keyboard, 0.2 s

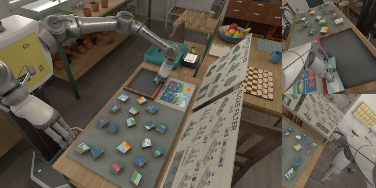R -270 492 322, 0 100 0, 89 0 -46, 104, tips 9 -10 133, 25 112 135, 7 113 135, -11 113 131. L 126 792 941, -16 92 35, 33 -28 90, 20, tips 16 -25 122, 18 -75 123, 7 -48 68, -11 -47 60. Base. Camera 835, 1 70 71, 100 -1 0

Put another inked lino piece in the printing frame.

L> w1 thumb -1 9 2 index 0 -8 2
